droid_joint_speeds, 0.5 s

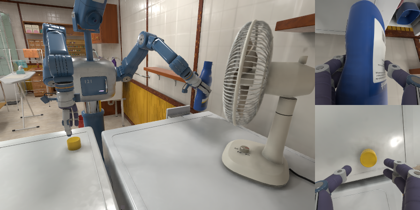R joints 141 -9 74 8 -65 -165, 624 -152 219, 0 0 -100, -98 21 0, 64, tips 0 -41 145, 12 41 146, -12 40 147. L joints 140 14 74 -66 -74 19, 607 514 292, -6 77 -63, -100 -6 2, 55, tips 0 39 145, 12 -36 147, -12 -31 146. Torso joints 746. Camera 1305 -132 518, -84 44 -32, 45 89 2

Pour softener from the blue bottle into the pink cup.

[0.00, 0.00, 0.00, 0.00, 0.00, 0.00, 0.49, 0.000, 0.000, 0.000, 0.000, 0.000, 0.000, 0.000, 0.000, 0.000, -0.30, -0.05, -0.17, -0.13, 0.12, 0.16, 0.68, 0.000, 0.000, 0.000, 0.000, 0.000, 0.000, 0.000, 0.000, 0.000, 0.000]
